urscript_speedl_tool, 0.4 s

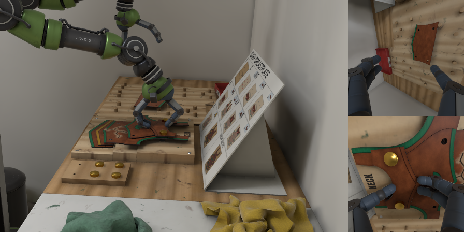R -27 435 1121, 4 100 0, -100 4 3, 39, tips 0 -28 129, 12 29 131, -12 29 131. L -96 267 1493, 55 83 -7, -82 55 13, 105, tips 0 62 146, 12 -60 147, -12 -60 147. Base. Camera 453, 1 33 94, 100 -4 0

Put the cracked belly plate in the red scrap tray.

speedl(in_tool([0.090, 0.004, -0.069, 0.00, 0.01, 0.22]), a=5) # right
rq_move(205) # right
set_thumb([0.000, 0.000, 0.000]) # right
set_index([0.000, 0.000, 0.000]) # right
set_middle([0.000, 0.000, 0.000]) # right
speedl(in_tool([0.203, 0.012, 0.073, -0.37, 0.91, 1.66]), a=5) # left
rq_move(64) # left
set_thumb([0.000, -0.006, -0.002]) # left
set_index([0.000, -0.003, 0.000]) # left
set_middle([0.000, -0.003, 0.000]) # left
set_base([0.000, 0.000, 0.000])
